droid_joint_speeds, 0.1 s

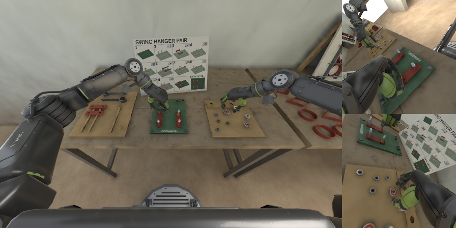R joints 96 69 -101 97 111 -52 -34, 491 -296 41, 1 -1 -100, 58 81 0, 40, tips 15 19 125, 24 74 126, 6 74 125, -10 41 66, -21 39 59. L joints 78 29 -75 81 111 -79 -56, 473 56 40, -6 2 -100, 27 96 0, 6, tips 18 -31 107, 19 -61 108, 7 -44 65, -10 -42 57, -22 -41 52. Torso joints 329. Base. Head 0 50. Camera 100 -1 463, 64 0 -77, 0 -100 0

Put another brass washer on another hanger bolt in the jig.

[0.00, 0.00, 0.00, 0.00, 0.00, 0.00, 0.00, 0.58, 0.000, 0.000, 0.000, 0.000, 0.000, 0.000, 0.000, 0.000, 0.000, 0.000, 0.000, 0.000, 0.000, 0.000, 0.000, -0.05, 0.00, -0.01, -0.01, -0.03, 0.03, -0.03, 1.00, 0.000, 0.000, 0.000, 0.000, 0.000, 0.000, 0.000, 0.000, 0.000, 0.000, 0.000, 0.000, 0.000, 0.000, 0.000, 0.000, 0.000, 0.000, 0.00, 0.00, 0.00]
